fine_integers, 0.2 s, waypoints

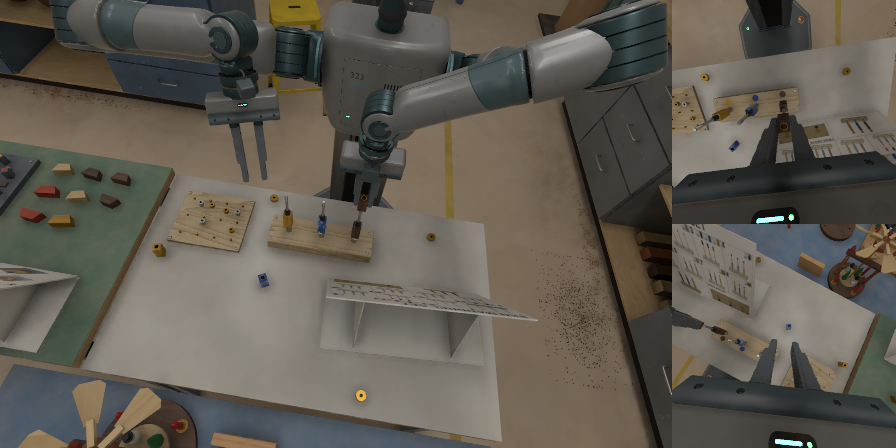R 442 -236 1160, 37 13 -92, 34 -94 0, 26. L 395 4 1064, 0 0 -100, -1 100 0, 21. Base. Camera 898 -37 1756, -52 -2 -85, -15 99 7
44246,-23608,115977,-29675,-5246,-6057,2631,39526,359,106430,140,-31405,-54,2132,0,0,0

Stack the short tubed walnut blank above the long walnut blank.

44286,-23584,115967,-29684,-5250,-6040,2576,39608,395,104659,120,-31410,-50,47,17,4,2
